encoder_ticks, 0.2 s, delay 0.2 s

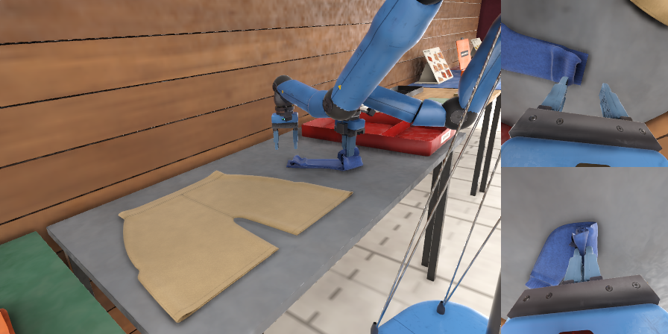R joints -32 14 96 -1 -110 -59, 453 16 60, 2 0 -100, -100 -2 -2, 8. L joints -7 36 64 0 -100 -33, 638 152 74, 0 0 -100, 63 77 0, 60. Torso joints 686. Base. Camera -341 856 458, 82 -45 -36, -51 -86 -8
1681,2211,3141,2039,801,1374,8,1974,2457,2777,2047,908,1674,60,686,0,0,2048

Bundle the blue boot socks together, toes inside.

1709,2277,3003,2070,811,1276,7,1974,2458,2776,2047,909,1673,60,686,0,0,2048
